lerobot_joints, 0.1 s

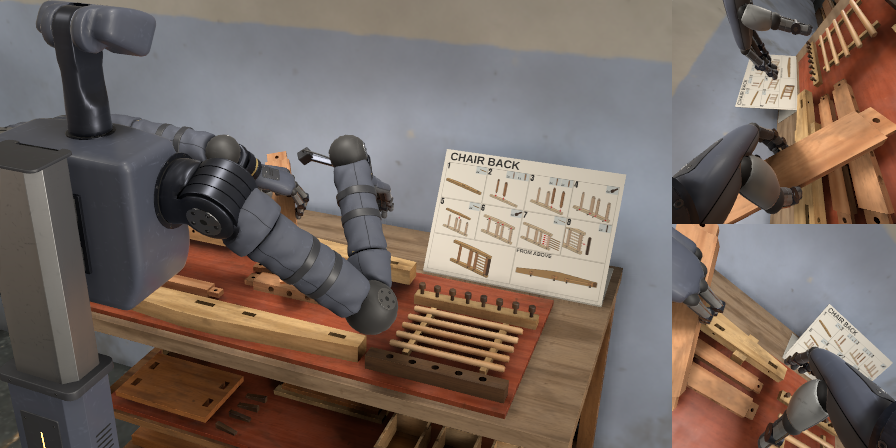R joints 24 42 -8 124 38 -99 27, 498 -297 226, 0 0 -100, 100 0 0, 96, tips 15 -12 123, 21 106 124, 4 106 125, -13 107 122, -28 104 102. L joints 80 15 -93 103 38 -61 32, 535 -90 196, 39 12 -91, -47 88 -9, 50, tips 16 -13 124, 24 -78 126, 7 -79 125, -10 -43 56, -22 -42 51. Torso joints 686. Base. Camera -985 -917 1000, 82 38 -43, 41 -91 -1
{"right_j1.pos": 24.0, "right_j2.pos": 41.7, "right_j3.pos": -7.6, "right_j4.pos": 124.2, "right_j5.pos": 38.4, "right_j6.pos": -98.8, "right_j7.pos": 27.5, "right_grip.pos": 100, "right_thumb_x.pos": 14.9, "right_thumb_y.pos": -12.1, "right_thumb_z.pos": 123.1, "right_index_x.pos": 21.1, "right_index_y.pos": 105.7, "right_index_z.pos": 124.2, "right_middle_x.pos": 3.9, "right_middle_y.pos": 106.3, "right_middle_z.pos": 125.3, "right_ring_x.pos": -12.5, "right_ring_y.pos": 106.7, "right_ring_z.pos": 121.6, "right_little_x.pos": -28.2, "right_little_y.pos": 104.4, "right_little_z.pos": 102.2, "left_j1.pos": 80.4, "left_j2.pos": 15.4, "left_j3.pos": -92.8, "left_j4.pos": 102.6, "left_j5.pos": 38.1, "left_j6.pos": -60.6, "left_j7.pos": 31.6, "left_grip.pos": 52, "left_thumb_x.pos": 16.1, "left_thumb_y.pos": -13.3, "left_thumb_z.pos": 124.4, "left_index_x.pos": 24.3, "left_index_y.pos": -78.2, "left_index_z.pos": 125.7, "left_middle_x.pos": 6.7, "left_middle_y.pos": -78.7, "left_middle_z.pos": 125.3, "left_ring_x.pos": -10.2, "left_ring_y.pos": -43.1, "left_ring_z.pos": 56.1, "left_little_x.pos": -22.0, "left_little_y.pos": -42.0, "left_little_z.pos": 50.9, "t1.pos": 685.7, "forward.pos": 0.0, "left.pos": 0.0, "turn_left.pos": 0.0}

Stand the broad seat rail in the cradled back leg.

{"right_j1.pos": 24.1, "right_j2.pos": 41.8, "right_j3.pos": -7.6, "right_j4.pos": 124.3, "right_j5.pos": 38.4, "right_j6.pos": -99.0, "right_j7.pos": 27.5, "right_grip.pos": 100, "right_thumb_x.pos": 14.9, "right_thumb_y.pos": -12.0, "right_thumb_z.pos": 123.1, "right_index_x.pos": 21.1, "right_index_y.pos": 105.6, "right_index_z.pos": 124.3, "right_middle_x.pos": 3.9, "right_middle_y.pos": 106.3, "right_middle_z.pos": 125.3, "right_ring_x.pos": -12.6, "right_ring_y.pos": 106.7, "right_ring_z.pos": 121.6, "right_little_x.pos": -28.2, "right_little_y.pos": 104.3, "right_little_z.pos": 102.2, "left_j1.pos": 83.3, "left_j2.pos": 18.8, "left_j3.pos": -94.7, "left_j4.pos": 104.8, "left_j5.pos": 37.7, "left_j6.pos": -56.9, "left_j7.pos": 24.7, "left_grip.pos": 37, "left_thumb_x.pos": 18.9, "left_thumb_y.pos": -48.9, "left_thumb_z.pos": 115.4, "left_index_x.pos": 22.2, "left_index_y.pos": -57.0, "left_index_z.pos": 121.5, "left_middle_x.pos": 6.0, "left_middle_y.pos": -64.0, "left_middle_z.pos": 121.4, "left_ring_x.pos": -10.4, "left_ring_y.pos": -43.0, "left_ring_z.pos": 55.9, "left_little_x.pos": -21.6, "left_little_y.pos": -42.0, "left_little_z.pos": 50.9, "t1.pos": 685.4, "forward.pos": -0.1, "left.pos": 0.0, "turn_left.pos": 0.0}
